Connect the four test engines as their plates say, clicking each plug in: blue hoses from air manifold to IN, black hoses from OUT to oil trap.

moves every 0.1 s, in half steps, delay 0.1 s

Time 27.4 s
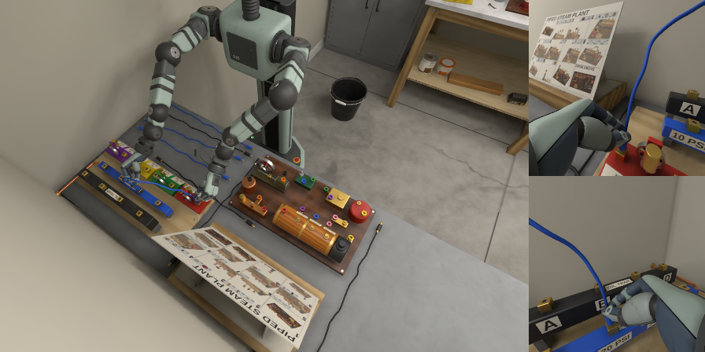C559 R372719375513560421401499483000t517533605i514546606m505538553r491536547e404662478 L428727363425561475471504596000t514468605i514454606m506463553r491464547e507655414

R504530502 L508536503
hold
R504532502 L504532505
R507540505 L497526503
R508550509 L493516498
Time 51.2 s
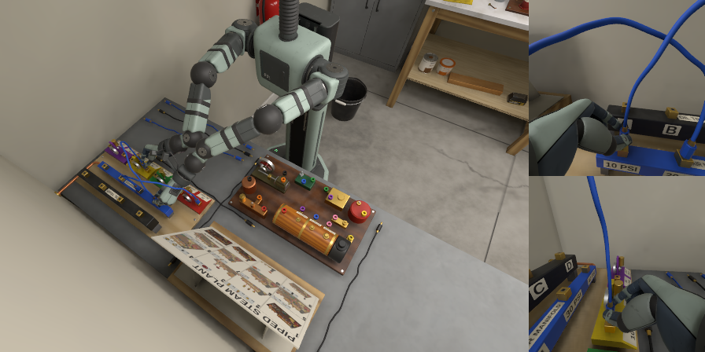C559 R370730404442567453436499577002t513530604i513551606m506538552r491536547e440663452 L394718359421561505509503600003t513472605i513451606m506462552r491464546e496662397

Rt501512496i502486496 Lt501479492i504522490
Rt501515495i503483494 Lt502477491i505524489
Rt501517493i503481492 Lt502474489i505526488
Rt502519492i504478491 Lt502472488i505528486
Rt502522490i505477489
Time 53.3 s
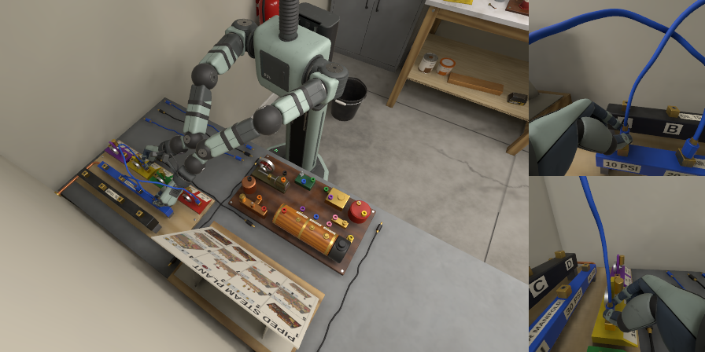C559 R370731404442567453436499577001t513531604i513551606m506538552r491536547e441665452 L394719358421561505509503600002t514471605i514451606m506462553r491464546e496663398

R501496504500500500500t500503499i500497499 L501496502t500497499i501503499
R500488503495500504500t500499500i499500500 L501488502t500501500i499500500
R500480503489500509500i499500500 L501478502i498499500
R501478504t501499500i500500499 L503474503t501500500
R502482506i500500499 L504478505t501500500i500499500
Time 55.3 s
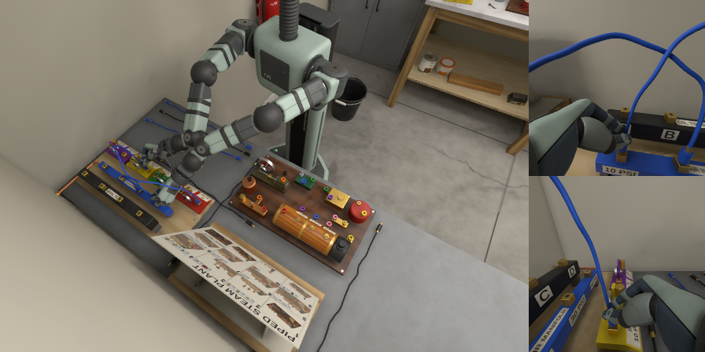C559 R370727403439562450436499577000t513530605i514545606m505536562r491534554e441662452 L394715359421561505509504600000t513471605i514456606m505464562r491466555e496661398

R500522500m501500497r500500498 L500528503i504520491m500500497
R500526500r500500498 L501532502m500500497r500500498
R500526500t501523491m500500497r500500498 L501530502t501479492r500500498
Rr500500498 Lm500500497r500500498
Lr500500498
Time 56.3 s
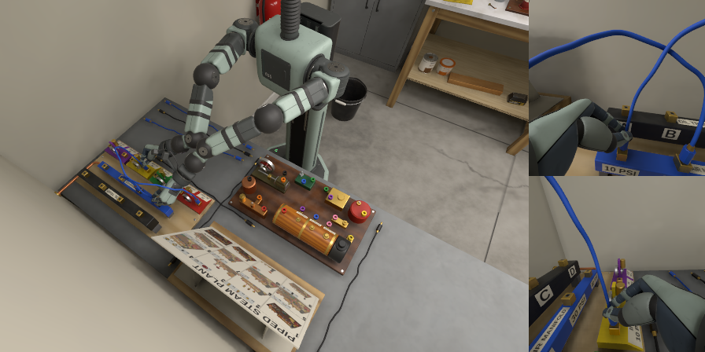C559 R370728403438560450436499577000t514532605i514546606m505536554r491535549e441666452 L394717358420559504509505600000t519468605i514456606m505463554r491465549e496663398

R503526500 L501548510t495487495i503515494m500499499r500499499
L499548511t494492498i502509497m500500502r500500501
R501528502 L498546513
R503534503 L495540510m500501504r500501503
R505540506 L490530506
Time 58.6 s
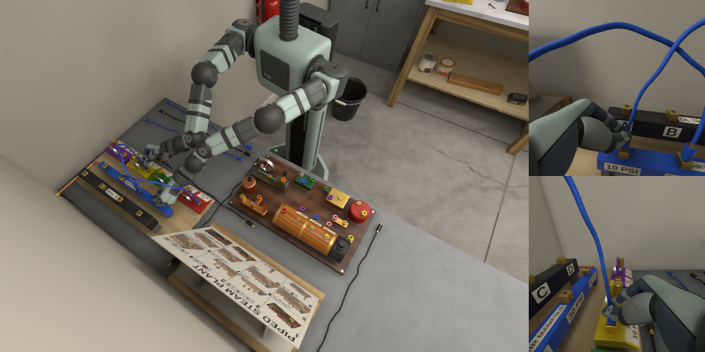C559 R371729404439562450436499577000t516533605i514547606m505537553r491535547e441664452 L394717358421561505509504599000t516468605i514456606m505463558r491465552e496662397

R497512497 L502534509
R497512497 L503538510
hold
hold
hold
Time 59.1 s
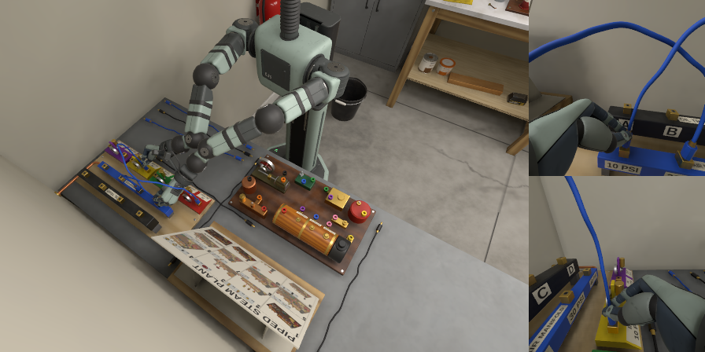C559 R370729403439561450436499577000t516533605i514547606m505537553r491535547e441666452 L395718359420560504509505599000t517468604i514457605m505463558r491465552e497662397

hold
L498536510
L499536508
R499512496 L498538507
L500540506
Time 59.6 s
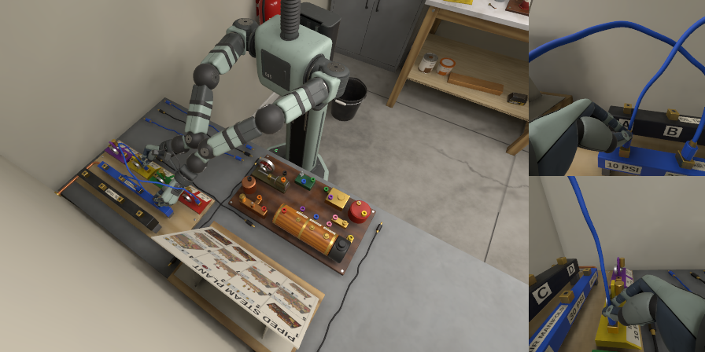C559 R370729403439561450436499577000t516533605i514547606m505537553r491535547e441666452 L395718359420560504509505600000t517468605i515457605m505463558r491465551e497663397

R497512497 L500544506
R497514497 L501546507
hold
L498536513
L495536515
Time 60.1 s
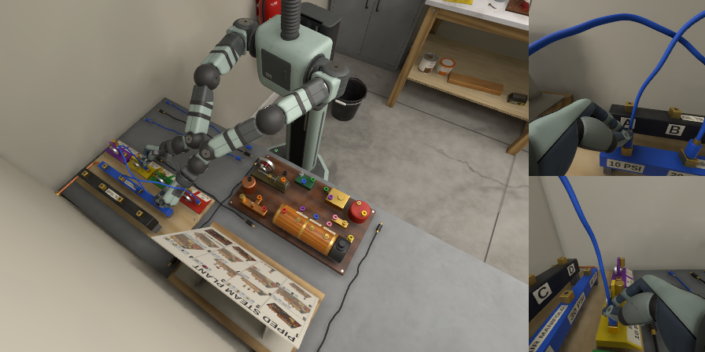C559 R370729403439561450436499577000t516534605i514547606m505537553r491535547e441667452 L396719358420560504509505599000t518469605i515458605m505463558r491465552e497664397

hold
L489528509
R499512498 L490522506
R501510502 L491512505
R503508503 L491502502
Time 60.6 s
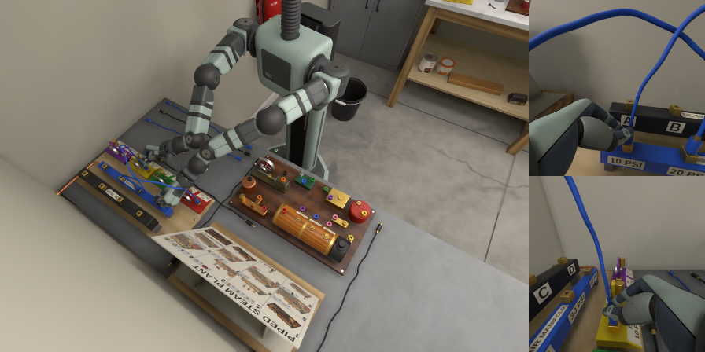C559 R370729403439561450436499577000t515534605i514547607m505537553r491535547e441667452 L396720359420560505509504600000t522467604i514457605m505463558r491465552e497664397

R504504505 L493492501
R505504506 L494488502
hold
hold
Lt498491498
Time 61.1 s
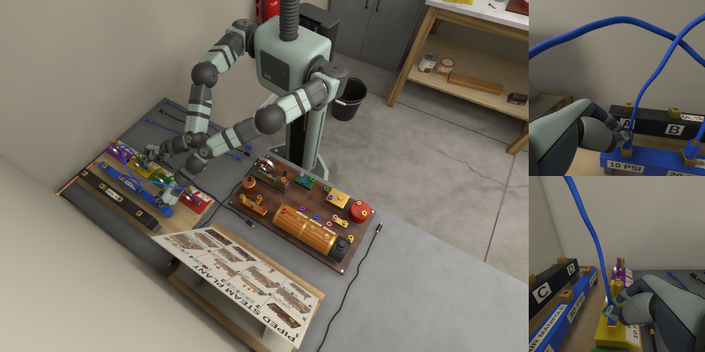C559 R371729403439562450436499577000t515534605i514547607m505537553r491535547e441664452 L395718358422562506510503599000t515467604i514459605m505463558r491465552e497661397

hold
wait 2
Lt498493497i501506498
Lt498500499i500499500m500500502r500500502
Lt498507499i499490500m500500504r500501503
Lt498510500i498487500m500500504r500501504
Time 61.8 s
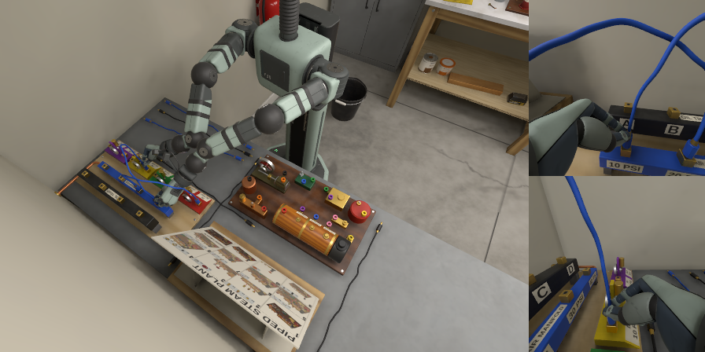C559 R371729404439562450436499577000t515534605i514547607m505537553r491535547e441664452 L395718358422562505510503599000t514467604i514458605m505463559r491466553e497661397

Lt498511500i498486500
Li499492500
Lt500502500i500497500
hold
L501496502i500501500
L500494503
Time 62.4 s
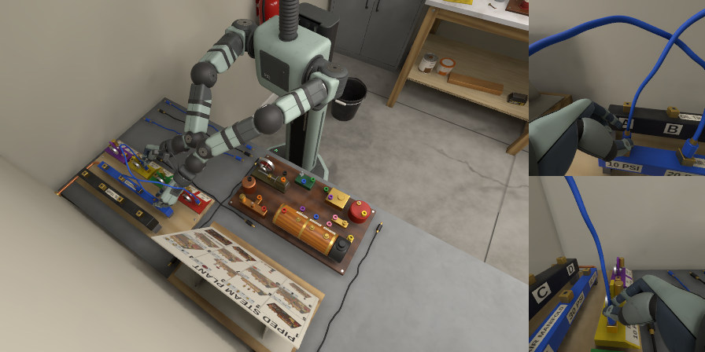C559 R371729404439562450436499577000t515534605i514547607m505537553r491535547e441664452 L395718359422562506510503599011t513477604i513444605m505463562r491466556e497661397

L497490503
L495488504
L497488505
hold
hold
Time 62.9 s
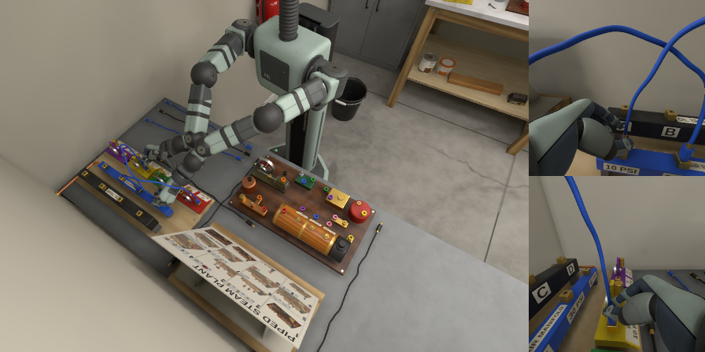C559 R371729404439562450436499577000t515534605i514547607m505537553r491535547e441664452 L394716359422562506510503599011t513477604i513445605m505463562r491466556e496660398

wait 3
L501500502
hold
hold
L501498502
hold
Rr500501500 Lt500502500i500498500
Rt499514494i503483493m500500502r500500501
Rt498500498i500497498m500500505r500499504
Rt498489499i500509499m500499505r500499505
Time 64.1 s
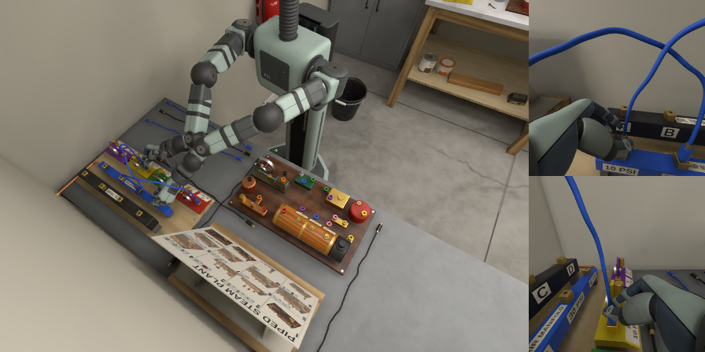C559 R370729404439562450436499577000t515533605i513547606m505537554r491536547e441664452 L394716359422562506510503599013t513479604i513443605m505463562r491466556e496660398

Rt497487500i499511499m500499507r500499505
Rt497487500i499511499r500499505
Rt499494500m500500504
Rt500499500i500502500
Ri500499500r500500501
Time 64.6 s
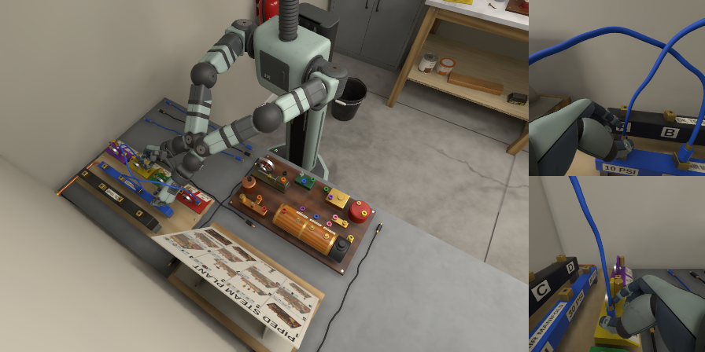C559 R371730403440562450436499577015t512520605i513559605m505536562r491534555e441664452 L394716359422562506510503599013t512479604i513443605m505463562r491466556e496660398

R504496505 L504496502
R507492505 L508494503
R513484510 L515486505e509494489
R522478513 L523478509e520484483
R530470519 L537468516
R533466527 L548464525
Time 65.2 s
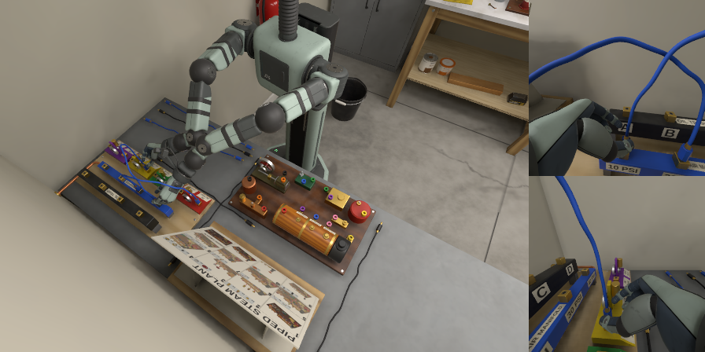C559 R373727405440562450436500577014t513521605i513558605m505536562r491534555e441659453 L396714360422562505510503599013t513479604i513443605m505463562r491466556e499657395

R531466539 L558464534
R528468548 L564464548
R523472554 L571466558
R521474561e498448523 L577468566
R521474564e510446521 L578470570
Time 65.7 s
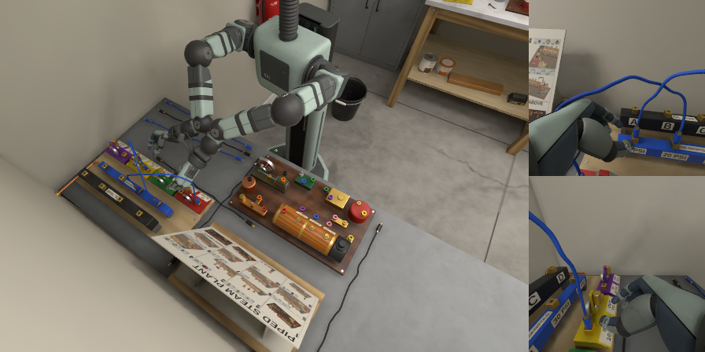C559 R381719415440562450436499577014t513521605i513558605m505536562r491534555e439645458 L412705369422562505509503600013t513479604i513443605m505463562r491466556e512643390

R521472564e507452523 L580466569
R521476558e507460520 L575464562497500500500
R520476554e515464514 L571456555
R523476546498500501500e514476507 L566450543
R526478536 L563452533
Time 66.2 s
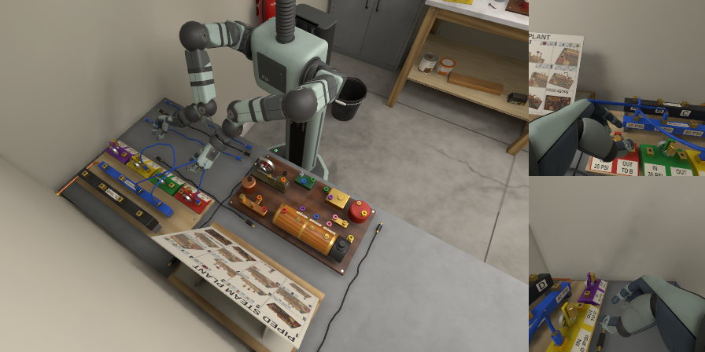C559 R384714429440563450436500577014t513521605i513558605m505536562r491534555e442631464 L427702385422561510513500599013t513479604i513443605m505463562r491467556e522635388

R517490498 L519486507497498503500i500499500 B500500500
L514486498495496504500
hold
hold
hold
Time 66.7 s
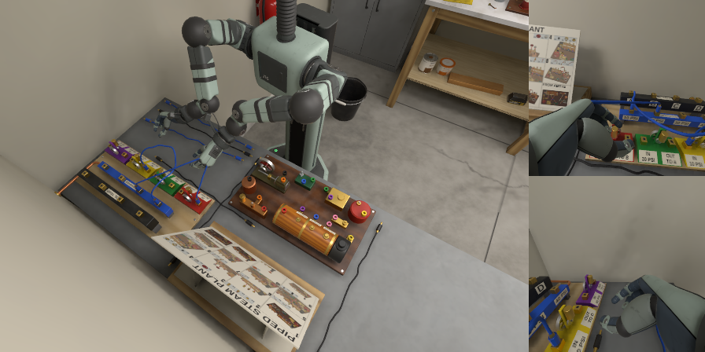C559 R386713430440562450436500577014t513521605i513558605m505536562r491534555e443630464 L428703388422560517518495598014t513479604i513442605m505463562r491466556e524636386

L520482499
L520482499
L519484497m500500501
L516484497i499500501
L514484498
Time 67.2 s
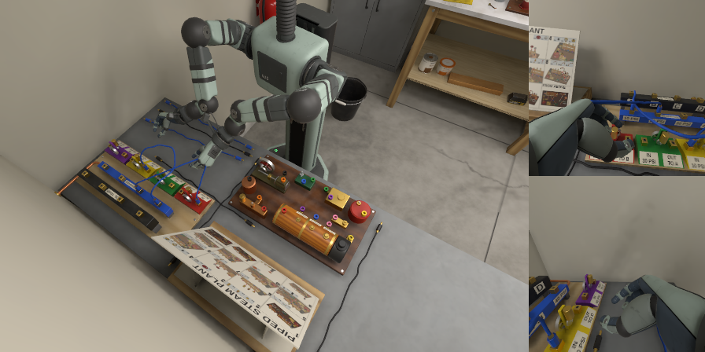C559 R385713430440562450436500577014t513521605i513558605m505536562r491534555e443630464 L427703388422561516517496598014t513479604i513442605m505464562r491466556e523636387

L516486500
L514488498
L513488500
L513490500i500501499
L510490499m500499500
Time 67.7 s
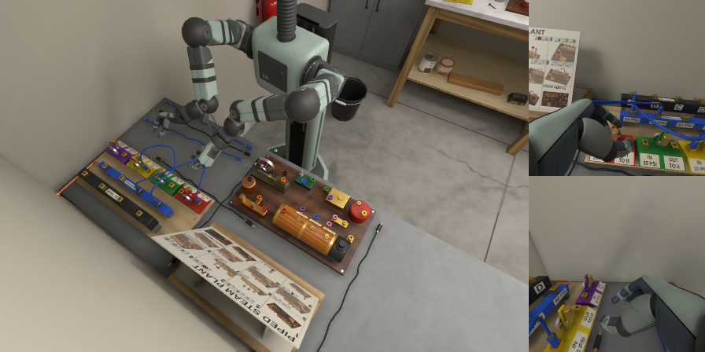C559 R385713430440562450436500577014t513521605i513558605m505536562r491534555e443630464 L427703388422561514516497599014t513479604i512441606m505464563r491466556e522636387

R507496508503498500500 L509492498494496500500
R503496513506496500500 L506498498494498500500
R500496521511492501500 L500506497496502498500
R495496528517488501500 L492516497499506496500
R492496536521484500500 L483526496501510492500
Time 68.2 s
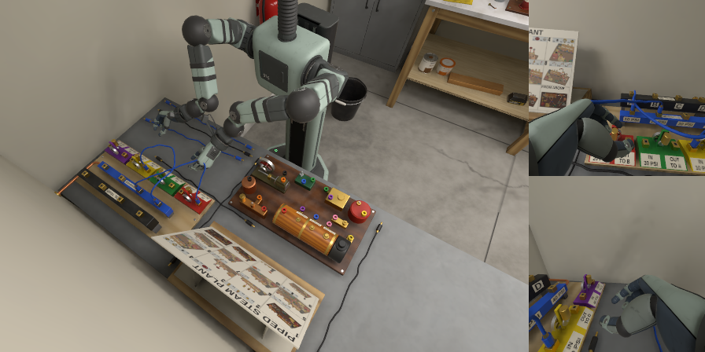C559 R385713432441565451434496575014t513521605i513558605m505536562r491534555e442630465 L426704387423562515518498598014t513479604i512442605m505463563r491466556e521637387

R487498540526482499500 L475536495502514490500
R484502540526482499500 L470540496502516490500m500501500
R484502540526482499500 L472538501502516490500
R488498539526482499500 L478536508502516490500
R492498536524482500500 L483532517503516492500
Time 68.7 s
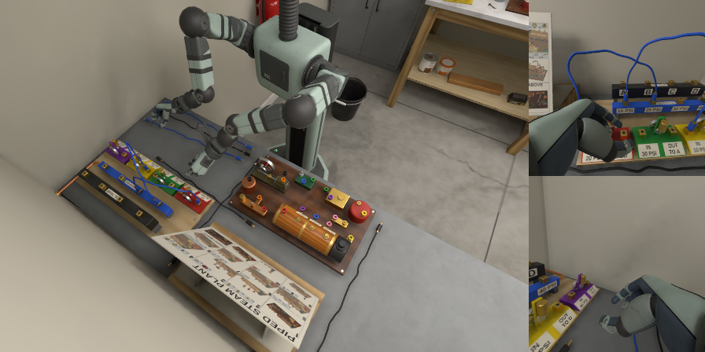C559 R382714443449575458422481560014t513521605i513558605m505536562r491534555e439626470 L420713386431568526530494595014t513479604i512442605m505464563r491466556e518643386

R492496533524482500500 L487532525503516492500
R492498528523482499500 L488532529503516492500
R494500526523482499500 L488530529503516492500
R492500525524484500500 L489528530503514492500
R494498524524484500500 L492528533503514492500
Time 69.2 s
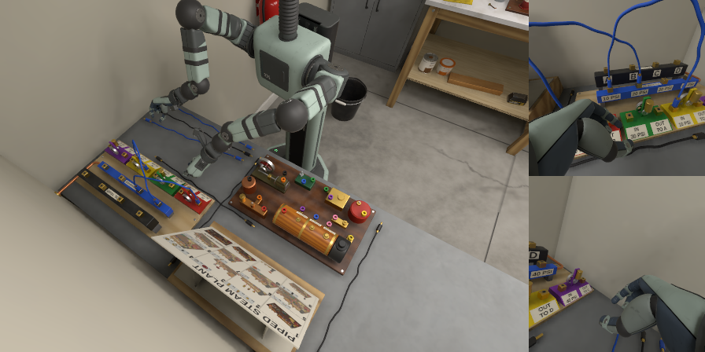C559 R380714451456584467413471541014t513521605i513558605m505536562r491534555e437622475 L416723393442572537543488590014t513479604i512442605m505464563r491466556e513647387

R495498522523484499500 L495526534503512492500
R497498518521484500500 L498522538503510495500
R496498514521486500500 L501520541502510496500
R496498511520486499500 L504518541502508496500
R498498510520486499500e489496518 L505518540502508496500
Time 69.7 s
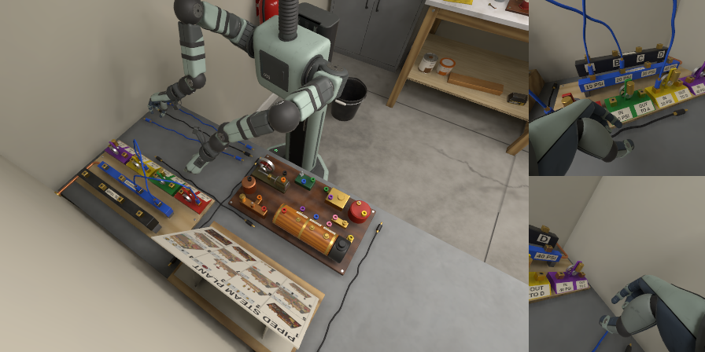C559 R378714457460590480409464520014t513521605i513558605m505536562r491534555e436620478 L415730403451575545552483584014t513479604i512442605m505464563r491466556e508651389

R499498511518486500500 L505516540502508496500
R501498510516488500500 L504514536502506496500
R501498507511492501500 L502508524500504497500
R501498504508494501500 L503506516
hold
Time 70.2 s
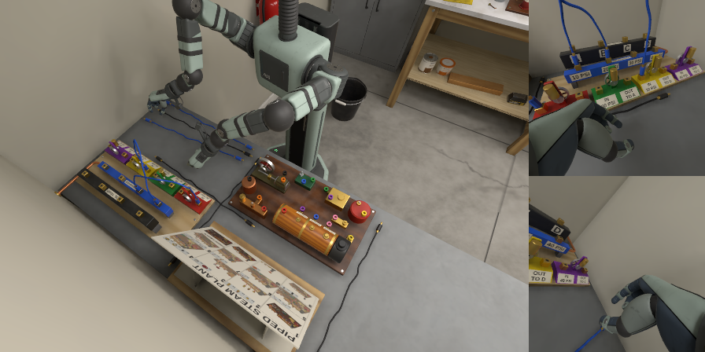C559 R377714459463592490407463504014t513521605i513558605m505536562r491534555e434618482 L416734412457576549556480580014t513479604i512442605m505464563r491466556e505652391

hold
hold
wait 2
R503500497 L503496500
hold
R503498500
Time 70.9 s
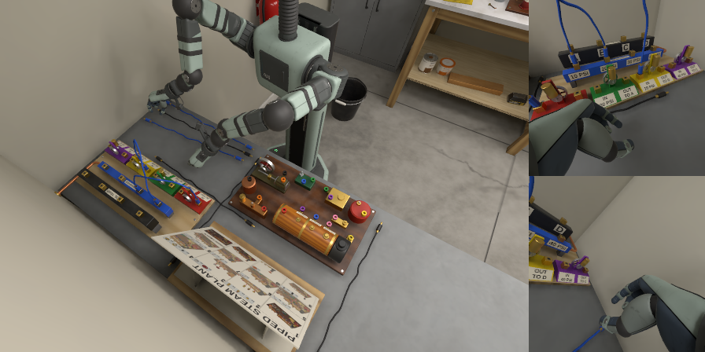C559 R377714459463592491407463502014t513521605i513558605m505536562r491534555e434618482 L416735413457576549556480580014t513479604i512442605m505464563r491466556e504652392

hold
hold
R510498497 L512494495
R519498489 L523488490
R536498480 L544478484
R549498471 L559472476
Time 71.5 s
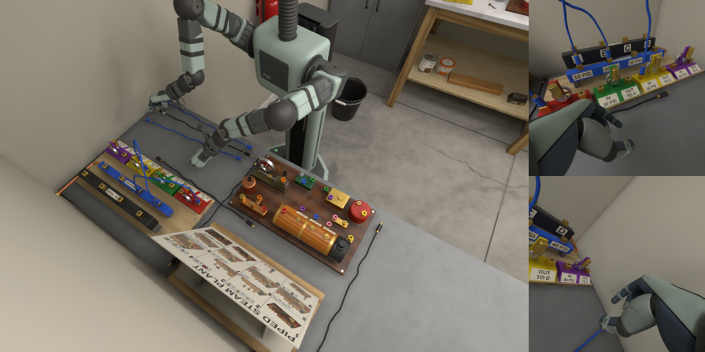C559 R379714458463592491407463502014t513521605i513558605m505536562r491534555e436618481 L419733411457576549556480580014t513479604i512442605m505464563r491466556e506651390

R554498467 L566468472
R551498467 L563470475
R539500477 L548478482e548490480
R525500486 L531486490
R512500495 L513492497
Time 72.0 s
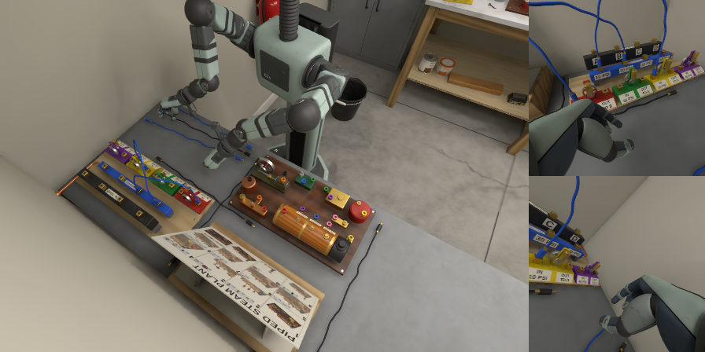C559 R391714450463592491407463502014t513521605i513558605m505536562r491534555e445619473 L434726405457576549556480580014t513479604i512442605m505464563r491466556e521644384

L503496500
hold
hold
hold
hold
B499498496
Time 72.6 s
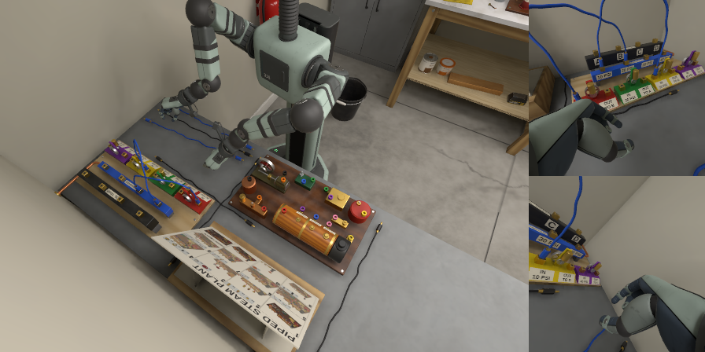C559 R392714449463592491407463502014t513521605i513558605m505536562r491534555e446619472 L435726404457576549556480580014t513479604i512442605m505464563r491466556e523644383

B495491483
B489481465
B484472448
B481467439
B480466437
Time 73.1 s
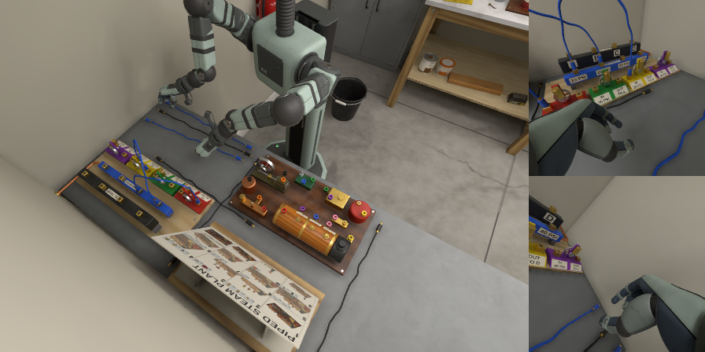C559 R385714474462592496408463513014t513521605i513558605m505536562r491534555e442619487 L422726425463576554565480573014t513479604i512442605m505464563r491466556e510643391

B481468440
B485474452
B490482466
B496492484
hold
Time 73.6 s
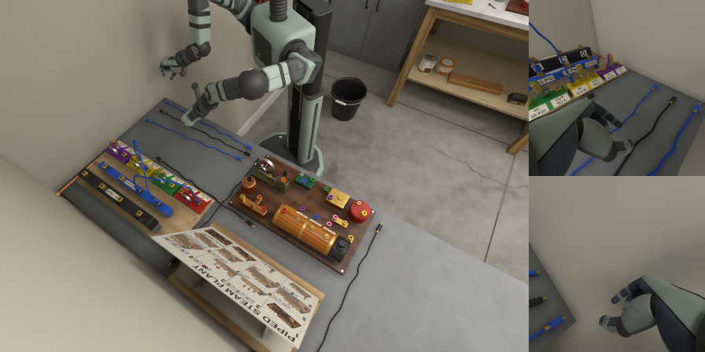C559 R379714516462592502412463529014t513521605i513558605m505536562r491534555e437619520 L407726461473576559577480560014t513479604i512442605m505464563r491466556e486644413

hold
hold
hold
hold
hold
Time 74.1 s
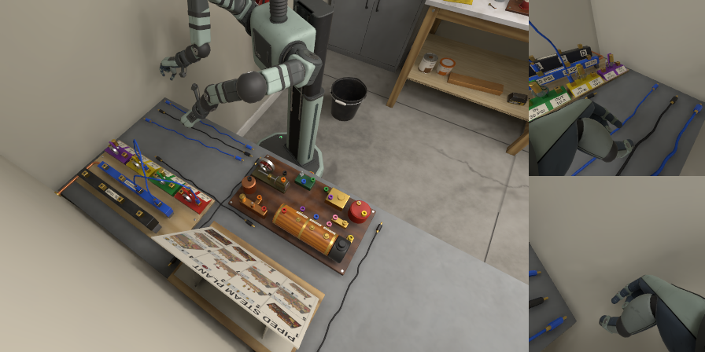C559 R379714515462592502412463529014t513521605i513558605m505536562r491534555e437619521 L407726459473576560577480560014t513479604i512442605m505464563r491466556e485644413

hold
hold
hold
R500500497503496500500 L509498498497500497500
R496504493506492500500 L515496493493498495500
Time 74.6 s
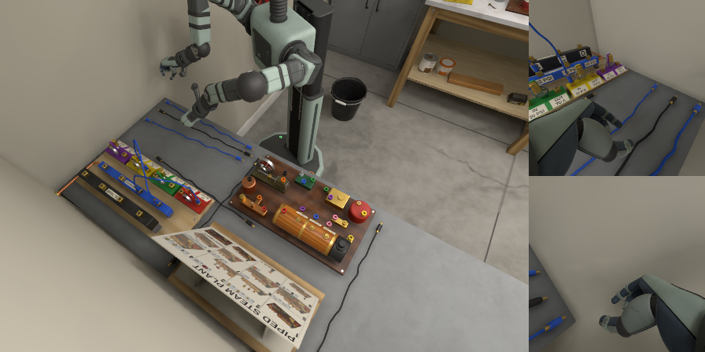C559 R379714515462592502412463529014t513521605i513558605m505536562r491534555e437619521 L407726460473576559577480560014t513479604i512442605m505464563r491466556e485644414

R490508485510488499500 L525496486488498489500
R485510476516482500500 L534496479483496483500
R480512470518476500500 L542494472479496479500
R480514467521472500500 L548494470476496478500
R480514467523472499500 L546494471475494477500
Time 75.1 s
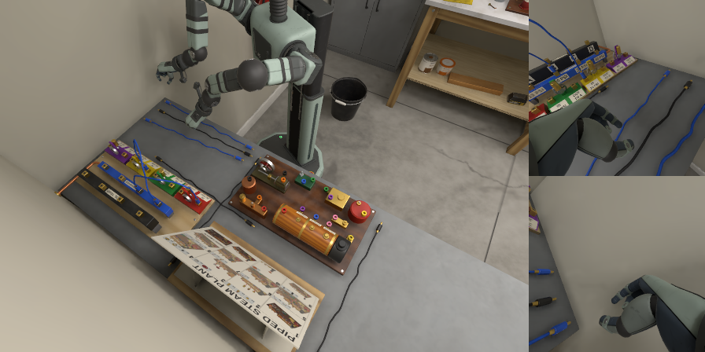C559 R375717509462592508408461509014t513521605i513558605m505536562r491534555e436622519 L415725453483586547572479566014t513479604i512442605m505464563r491466556e486636417

R481512469523472499500 L542494475474494475500
R482512473523472499500 L539496475474496475500
R481514472521472500500 L539498475475496477500
R481514472521472500500 L542500475476494475500
R481514469523470499500 L543502474475494474500
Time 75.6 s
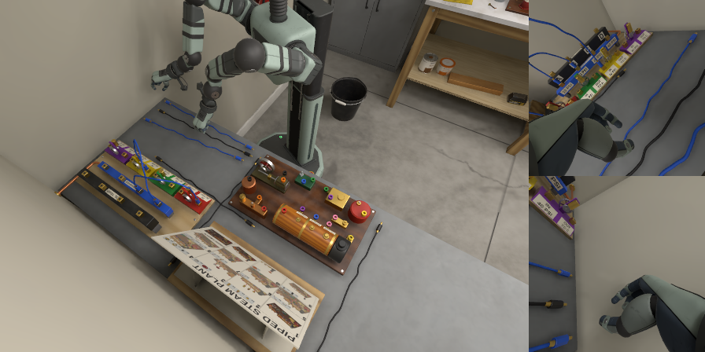C559 R369721501459590517410463477014t513521605i513558605m505536562r491534555e434626517 L427725445501597525564480574014t513479604i512442605m505464563r491466556e485627426

R481514469523472499500 L545504472475496477500
R480514467523472499500 L546506471475496477500
R481514466523470499500 L548508470474494475500
R481514466523470499500 L545508469474494475500e474508531
R480516467523472499500 L545508469476496475500
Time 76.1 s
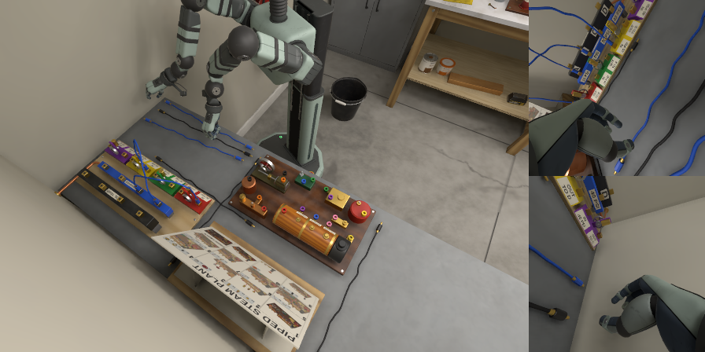C559 R363725492455586524420473446014t513521605i513558605m505536562r491534555e432630515 L439727436522597502556485581014t513479604i512442605m505464563r491466556e480624436

R479516466523472499500 L548510470476496475500
R481514466523472499500e480522501 L548510470475494477500
R480514467521472500500e474522509 L546510471475494477500
R480518470520472499500e479526503 L545510472476496475500
R481520472520474499500e486528493 L540514473478496477500e466528540
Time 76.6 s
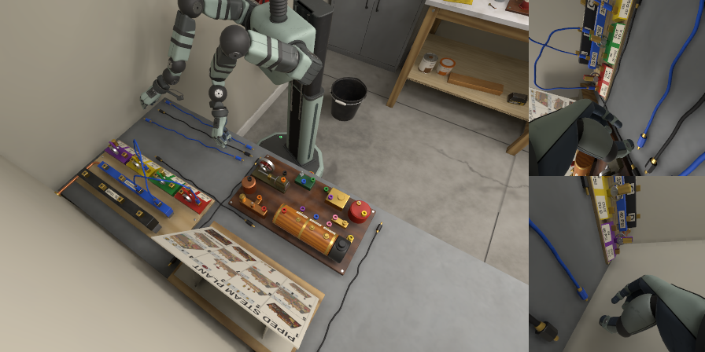C559 R357730483448581529437487423014t513521605i513558605m505536562r491534555e428635514 L452729427543588482550493587014t513479604i512442605m505464563r491466556e473628444

R488524476518478500500 L534522479480496480500e465532546
R491530484516482500500 L527528485484496485500e466540537
R497534490510488499500 L516532491489498491500
R499530496504492499500 L507532496493500495500
R502524499503494500500 L504526499495500497500
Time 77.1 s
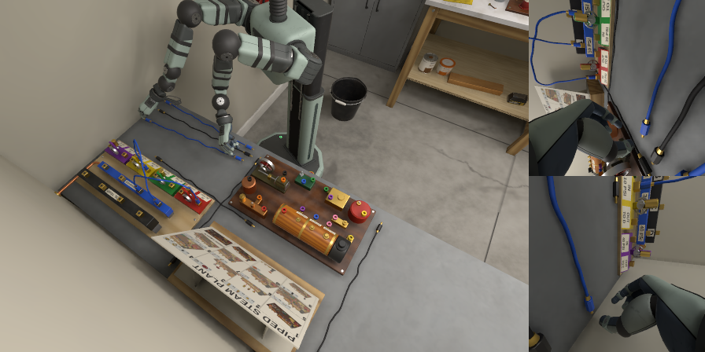C559 R353738478444577531451499413014t513521605i513558605m505536562r491534555e426642512 L459736421556578472546499589014t513479604i512442605m505464563r491466556e465636453

R501516502 L501516502
R504506502 L503508503
R504500502 L503502500
hold
hold
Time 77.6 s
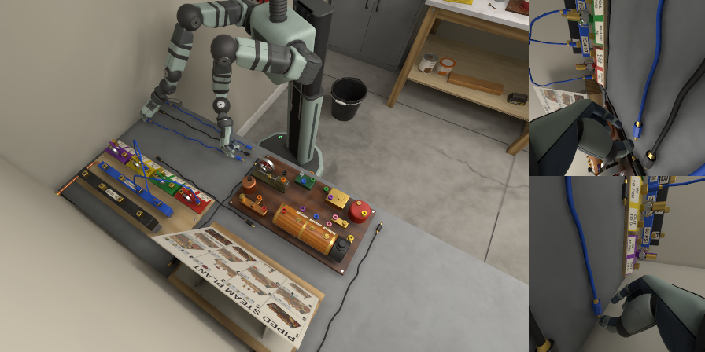C559 R353741478443577530453500412014t513521605i513558605m505536562r491534555e425645511 L459739421557577470546500589014t513479604i512442605m505464563r491466556e463641454

hold
hold
R501498502
R500498503 L503500503
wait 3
R503506500 L501506502
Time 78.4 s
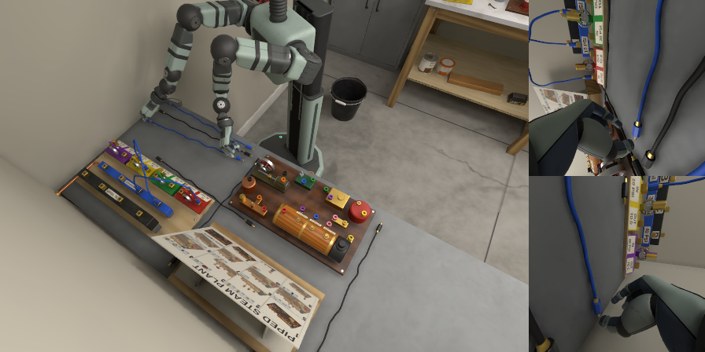C559 R353741478444577531452500412014t513521605i513558605m505536562r491534555e425645511 L459740422557577470546500589014t513479604i512442605m505464563r491466556e463641454

R503516500500498500500 L500516500
R501524502 L498524501502502499500
R501524502500498500500 L500526503
R503522500 L501524502
R503514500 L503516500
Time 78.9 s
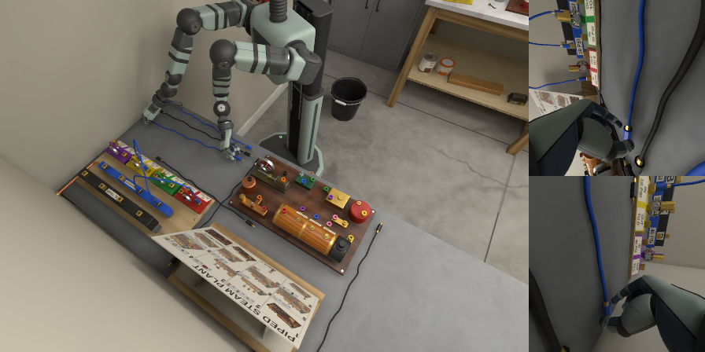C559 R353746478443577530454500411014t513521605i513558605m505536562r491534555e423649511 L458745422557576470547499588014t513479604i512442605m505464563r491466556e461645455

hold
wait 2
Rt501502500 L500502500t500499500i500501500
Rt501505500i500496500 Lt500496500i500505500
hold
Rt501506500 L503502500500500500500t501496500i501505500
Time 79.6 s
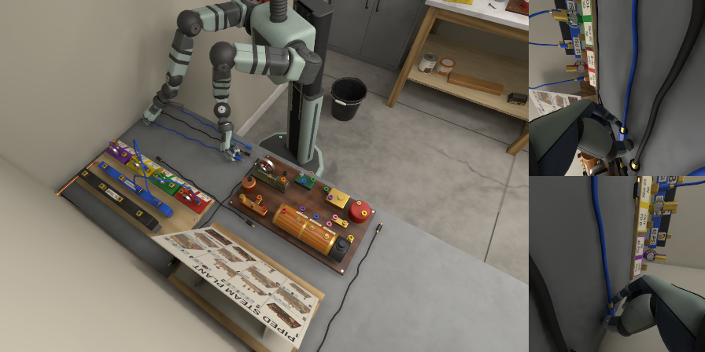C559 R353747478443577530454500411011t512523605i513557605m505536562r491534555e423651511 L458746421557576470547500588011t512477604i512443605m505464563r491466556e460647455

Rt501506500i501495500 Lt500496500i501506500
Rt501506500 Lt500496500i501507500
Rt501506500i501495500 Lt500496500i501507499
Rt501506500i501494500 Lt500496500i501509499
Rt500502499i500498499 Lt500496500i501509499
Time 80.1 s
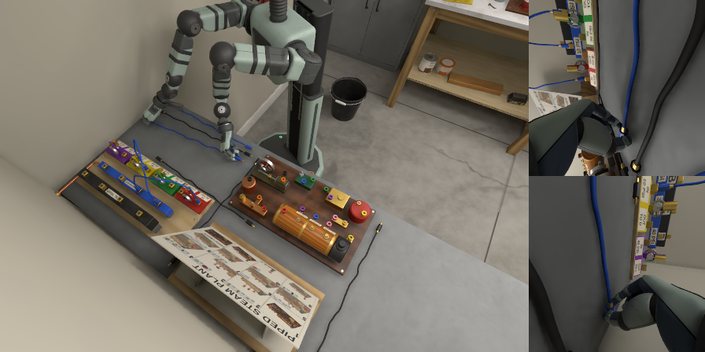C559 R353747478443577530454500411003t512529605i513554606m505536562r491534555e423651511 L458746421557576470547500588004t513472604i513447606m505464563r491466556e460648455

Rt501511496i501489496m500500499r500500499 Lt500496499i501508498
Rt502520491i503480491m500500497r500500497 Lt501487495i503517493m500500498r500500498
R501494502t504525488i505474488 L503498503501500502500t503478490i505525488m500500497
R504486502497502500500i505475489m500500497 L501488504503500503500t503476489i505527487r500500497
R506472500493504498500t503520491i504478491m500500497r500500498 L500474503502498506500t502479491i504522490m500500497
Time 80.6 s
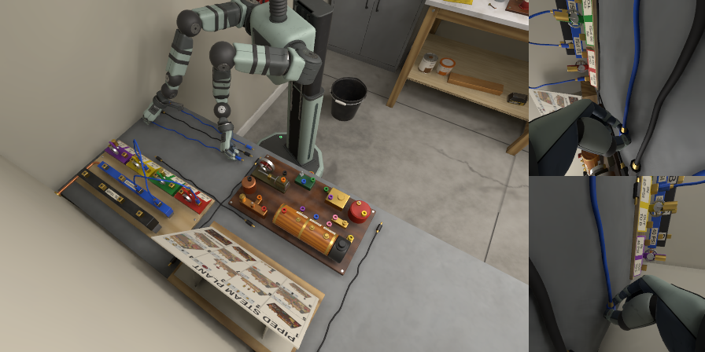C559 R353747478443577530454500411000t512532604i513552605m505537560r491534553e423651511 L458746421557577470547500588001t513471604i513450606m505464561r491466554e460647455

R507462502490506495500t502513495i503485495r500500498 L498462501503496510500t502487495i503515494m500500497r500500498
R507454505486510493500t501510496i502488496m500500497r500500498 L497458497503496516500t501490497i501512496r500500498
R508452509481512490500r500500498 L496456493504496520500t502490497m500500497r500500498
R507454515478514487500m500500497r500500498 L495458488505494525500r500500498
R505458522475516487500t502511496r500501498 L494462487507492526500t502488496m500500497r500500498
